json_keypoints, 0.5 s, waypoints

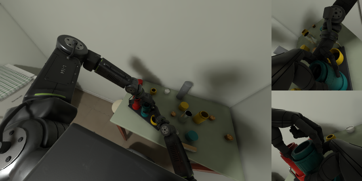R 432 79 90, 6 94 -35, 100 -7 0, 51, tips 13 6 104, 20 69 105, 6 70 105, -9 36 47, -18 35 43. L 429 81 131, -1 1 -100, -27 96 1, 51, tips 12 -9 105, 20 -72 105, 4 -73 105, -8 -34 49, -18 -34 44. Base. Head 23 52. Camera 123 30 678, 57 24 -78, 39 -92 0
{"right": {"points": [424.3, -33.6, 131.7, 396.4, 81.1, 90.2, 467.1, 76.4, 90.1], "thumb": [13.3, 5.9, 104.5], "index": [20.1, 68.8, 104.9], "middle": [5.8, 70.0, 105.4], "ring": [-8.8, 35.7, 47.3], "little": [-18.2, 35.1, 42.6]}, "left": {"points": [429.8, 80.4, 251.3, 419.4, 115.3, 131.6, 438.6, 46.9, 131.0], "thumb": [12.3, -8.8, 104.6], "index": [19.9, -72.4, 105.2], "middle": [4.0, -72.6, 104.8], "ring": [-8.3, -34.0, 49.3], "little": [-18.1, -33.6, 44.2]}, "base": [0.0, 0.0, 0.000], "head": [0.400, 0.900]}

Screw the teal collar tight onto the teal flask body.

{"right": {"points": [424.6, -33.2, 131.8, 404.0, 81.0, 90.4, 459.9, 77.3, 90.3], "thumb": [15.8, 38.5, 98.4], "index": [18.3, 52.6, 102.3], "middle": [5.3, 56.1, 102.3], "ring": [-9.0, 35.9, 47.3], "little": [-17.9, 35.1, 42.6]}, "left": {"points": [432.0, 81.6, 250.8, 437.6, 109.0, 130.7, 426.3, 54.0, 130.8], "thumb": [16.0, -46.9, 93.6], "index": [18.1, -52.0, 102.4], "middle": [4.8, -53.1, 100.0], "ring": [-8.3, -34.7, 48.4], "little": [-17.9, -34.4, 43.3]}}
